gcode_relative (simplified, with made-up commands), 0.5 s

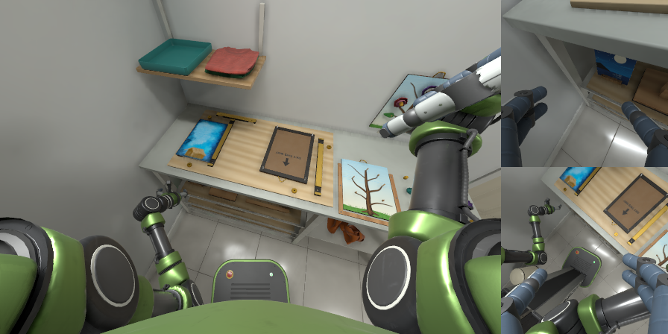R 271 -202 1409, 21 34 -92, 55 -82 -18, 96, tips 0 -57 145, 12 56 146, -12 56 146. L 493 402 755, 64 35 -68, 20 -94 -28, 96, tips 0 57 146, 12 -56 147, -12 -56 147. Base. Head 0 55. Camera 105 -1 1538, 57 0 -82, 0 -100 0

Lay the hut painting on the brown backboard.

T1 G91 G1 X50.4 Y19.4 Z-28.5 A17.5 B42.6 C24.8 S49.8
T1 M100 (thumb) 0.0 20.2 -15.2
T1 M100 (index) 0.0 -20.4 -15.3
T1 M100 (middle) 0.0 -20.4 -15.3
T2 G91 G1 X11.9 Y31.1 Z65.4 A33.0 B16.8 C-27.4 S53.7
T2 M100 (thumb) 0.0 -17.9 -13.3
T2 M100 (index) 0.0 18.1 -14.4
T2 M100 (middle) 0.0 18.1 -14.4
